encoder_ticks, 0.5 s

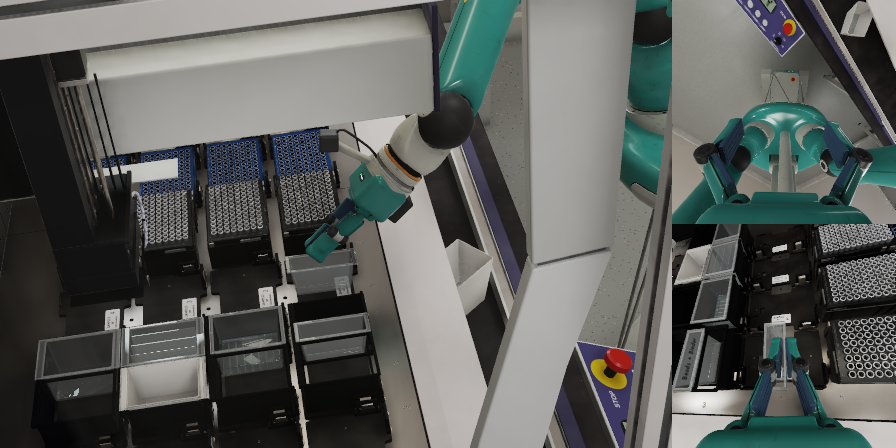R joints -1 45 75 -81 42 99, 726 -329 62, 60 -45 -66, -70 -70 -16, 4. L joints -45 22 67 -14 105 43, 371 19 311, 0 0 -100, 0 -100 0, 96. Torso joints 534. Camera 1524 421 1014, -57 -51 -64, -61 79 -8
2037,2557,2903,1130,2526,3175,4,1533,2295,2812,1884,3244,2540,96,534

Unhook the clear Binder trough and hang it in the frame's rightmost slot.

2037,2556,2903,1131,2526,3174,15,1533,2295,2812,1884,3244,2540,96,534
